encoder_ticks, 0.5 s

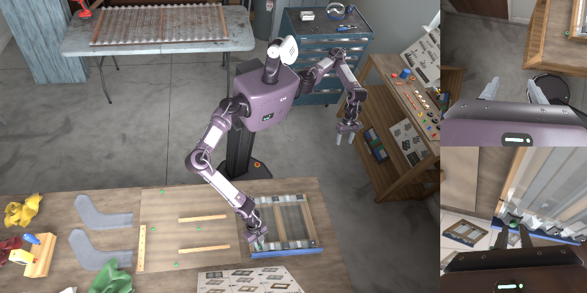R joints 84 58 -113 88 -34 -13 -71, 602 -325 79, 49 6 -87, -12 99 0, 23. L joints 90 111 -95 133 -64 -4 90, 356 387 203, 35 -12 -93, -34 -94 -1, 62. Torso joints 788. Base. Camera 802 -670 1404, -50 28 -82, 46 89 2
3009,2709,758,3052,1663,1896,1245,23,3070,3308,970,3556,1317,1997,3077,62,788,0,0,2048

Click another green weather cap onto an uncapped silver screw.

3050,2865,758,3150,1596,1925,1188,30,3070,3308,970,3556,1317,1997,3077,62,788,0,0,2048
